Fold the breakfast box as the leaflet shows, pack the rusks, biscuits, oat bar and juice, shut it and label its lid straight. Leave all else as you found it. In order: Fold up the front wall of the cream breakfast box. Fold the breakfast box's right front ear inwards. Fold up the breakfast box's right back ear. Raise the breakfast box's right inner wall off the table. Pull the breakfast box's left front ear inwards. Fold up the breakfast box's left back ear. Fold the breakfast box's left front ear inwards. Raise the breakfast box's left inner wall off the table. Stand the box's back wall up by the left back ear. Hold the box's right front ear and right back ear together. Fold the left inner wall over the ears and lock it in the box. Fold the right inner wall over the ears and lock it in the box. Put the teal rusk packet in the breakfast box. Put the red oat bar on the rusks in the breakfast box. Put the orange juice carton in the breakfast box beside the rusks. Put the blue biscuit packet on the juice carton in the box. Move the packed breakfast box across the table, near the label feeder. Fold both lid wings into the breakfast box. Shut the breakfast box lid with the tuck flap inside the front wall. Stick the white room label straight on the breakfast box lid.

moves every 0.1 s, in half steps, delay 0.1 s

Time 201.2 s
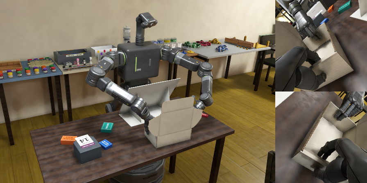C523 R525701577492600496592509539030t515534625i523579625m506579625r490540566l479539560e444619594 L580702601476596484585529545005t515456622i523436625m506435624r490457556l478459551e627637688

Rt501515494i499491499m500491498r500500498l500500498
R504500499t503528487i499484497m499485496r500500497
Rt504534482i499482496m499483495r500500497l501500497
R506498500i499487497m500489497r500500497
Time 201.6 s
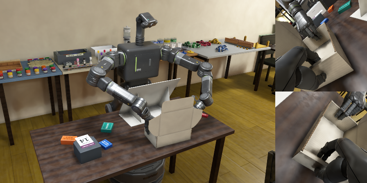C523 R525701577490599496592511539020t515538623i523573625m506573624r490540564l478539558e444619593 L580702601476596484585529545005t515456622i523436625m506435624r490457556l478459551e627637688

Rt505532483i499487497m500489497r500500497l501501498
Rr500500497l501500498
R507496502504500493500t504531484r500500497l500500498e494502501
R504496501508500482500l500500498
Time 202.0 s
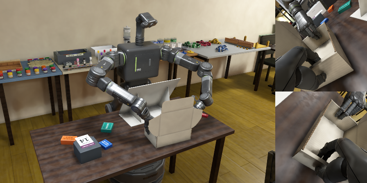C523 R525701577490599495592511539016t516540623i523570625m506571624r490540561l479540555e444619593 L580702601476596484585529545005t515456622i523436625m506435624r490457556l478459551e627637688

R502494500510500475500r500501497l500500498
R500496498512500472500t504531483l500501498
R501494498512500472500t504530484
R501494498512500472500r500501498l500501499
